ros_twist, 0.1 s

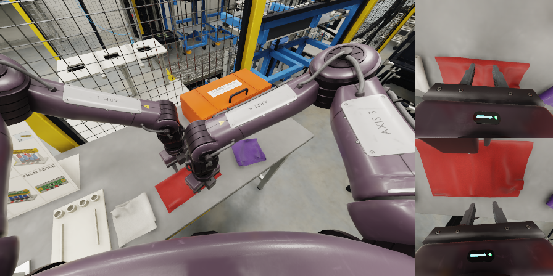R 338 -12 64, 3 2 -100, 60 -80 0, 39. L 435 72 46, -5 -3 -100, 52 -85 0, 40. Base. Head -6 53. Camera 130 -7 627, 60 -6 -80, -10 -100 0

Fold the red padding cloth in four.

right_twist: {linear: {x: 0.000, y: 0.079, z: -0.053}, angular: {x: 0.02, y: -0.03, z: -0.27}}
right_gripper: {position: 0.039}
left_twist: {linear: {x: 0.000, y: 0.000, z: 0.000}, angular: {x: 0.00, y: 0.00, z: 0.00}}
left_gripper: {position: 0.040}
cmd_vel: {linear: {x: 0.000, y: 0.000}, angular: {z: 0.00}}
head: {pan: 0.00, tilt: 0.00}
